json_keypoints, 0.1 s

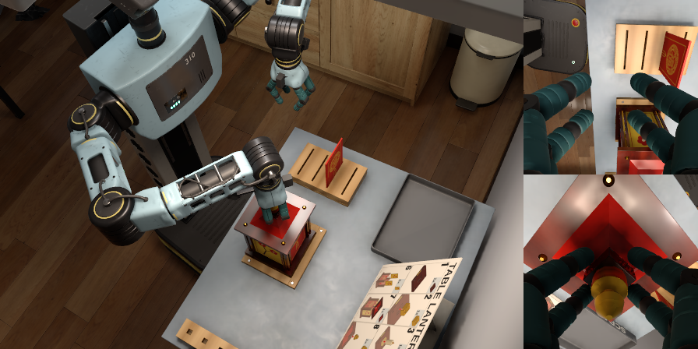R 475 -100 227, 0 0 -100, -81 58 0, 26, tips 19 -21 131, 19 21 131, -19 22 131, -19 -22 131. L 345 143 291, 0 0 -100, 99 16 0, 31, tips 19 24 131, 19 -23 131, -19 -23 131, -19 23 131. Base. Camera 889 -453 1317, -39 32 -86, 77 63 -11
{"right": {"points": [474.7, -100.3, 347.1, 493.4, -113.6, 227.1, 455.8, -86.6, 227.2], "thumb": [18.6, -21.0, 130.9], "index": [18.6, 21.5, 131.0], "middle": [-18.6, 21.7, 131.0], "ring": [-18.6, -21.7, 131.0]}, "left": {"points": [345.8, 142.4, 410.8, 370.4, 146.8, 290.7, 320.3, 138.5, 290.9], "thumb": [18.6, 23.5, 131.0], "index": [18.6, -23.4, 131.2], "middle": [-18.6, -23.4, 131.2], "ring": [-18.6, 23.5, 131.2]}, "base": [0.0, 0.0, 0.000]}

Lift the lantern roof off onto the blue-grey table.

{"right": {"points": [474.6, -100.2, 347.3, 489.9, -111.0, 227.3, 459.3, -89.1, 227.4], "thumb": [18.6, -16.0, 130.9], "index": [18.6, 16.5, 131.0], "middle": [-18.6, 16.7, 131.0], "ring": [-18.6, -16.7, 131.0]}, "left": {"points": [345.9, 142.4, 410.7, 370.9, 147.0, 290.7, 320.1, 138.6, 290.8], "thumb": [18.6, 23.7, 131.1], "index": [18.6, -23.7, 131.3], "middle": [-18.6, -23.7, 131.3], "ring": [-18.6, 23.7, 131.3]}, "base": [-0.1, -0.1, 0.000]}
